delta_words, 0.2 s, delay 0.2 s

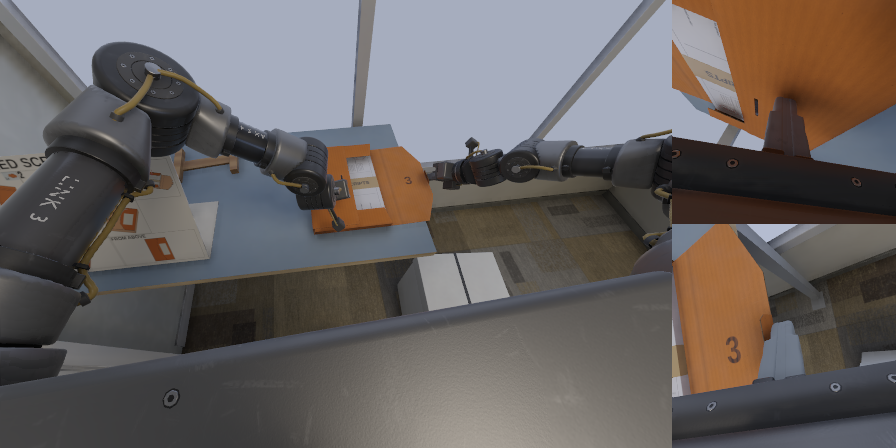R 302 616 541, -35 77 54, 93 35 12, 0. L -10 576 444, 15 79 60, -97 24 -8, 0. Base. Camera 625, 0 86 51, 100 0 0

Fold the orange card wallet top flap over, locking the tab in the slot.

R left 19 up 52 near 1 tipnear 2 ccw 1 tipleft 4 open 1 L right 1 down 6 tipaway 0
